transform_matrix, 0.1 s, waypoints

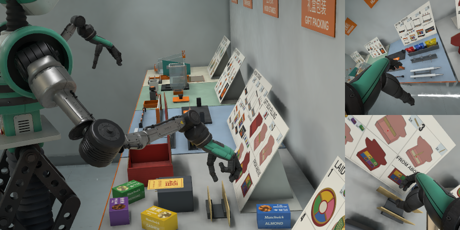R 515 -325 98, 0 0 -100, 91 -42 0, 34, tips 15 23 124, 24 72 125, 6 71 125, -10 40 66, -22 39 60. L 417 478 368, -1 -1 -100, -100 0 1, 96, tips 15 12 123, 21 -106 124, 4 -106 125, -13 -107 122, -28 -104 102. Base. Camera -198 -1546 697, 40 88 -26, 90 -43 -6
right matrix: 0.424 0.905 0.002 0.515 0.905 -0.424 0.002 -0.325 0.002 0.001 -1.000 0.098; gripper: 0.034; thumb: 0.015 0.023 0.124; index: 0.024 0.072 0.125; middle: 0.006 0.071 0.125; ring: -0.010 0.040 0.066; little: -0.022 0.039 0.060
left matrix: 0.000 -1.000 -0.007 0.417 -1.000 0.000 -0.005 0.478 0.005 0.007 -1.000 0.368; gripper: 0.096; thumb: 0.015 0.012 0.123; index: 0.021 -0.106 0.124; middle: 0.004 -0.106 0.125; ring: -0.013 -0.107 0.122; little: -0.028 -0.104 0.102
base: 0.000 0.000 0.000

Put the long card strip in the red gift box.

right matrix: 0.421 0.907 0.008 0.517 0.907 -0.421 0.003 -0.332 0.006 0.006 -1.000 0.090; little: -0.021 0.039 0.060
left matrix: 0.000 -1.000 -0.001 0.418 -1.000 0.000 0.000 0.478 0.000 0.001 -1.000 0.368
